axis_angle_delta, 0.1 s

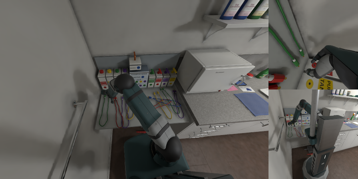R 662 341 912, 67 -18 -72, 30 95 3, 13, tips 15 27 124, 15 67 125, 6 43 74. Base. Head -10 49. Camera 17 160 1661, 64 -11 -76, -17 -99 0

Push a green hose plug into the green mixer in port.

position: -1.0 -0.2 -1.5; rotation: -0.22 0.14 0.96 0.4; gripper: 1.3; thumb: 0.0 0.0 0.0; index: 0.0 0.0 0.0; middle: 0.0 0.0 0.0
head: -0.1 0.0
